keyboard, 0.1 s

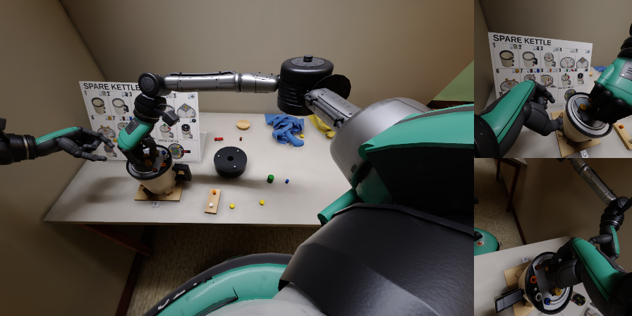R -256 397 304, 0 100 0, -77 0 -63, 5, tips 15 32 124, 16 60 126, 7 45 70, -10 42 61, -21 40 56. L -384 385 331, 71 70 4, 5 1 -100, 22, tips 15 -21 124, 15 -72 125, 6 -43 74, -10 -40 66, -21 -39 60. Base. Head -32 48. Camera 567, 2 77 63, 100 -3 0

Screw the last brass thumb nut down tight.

R> z5 thumb 0 -2 0 index 0 2 -1
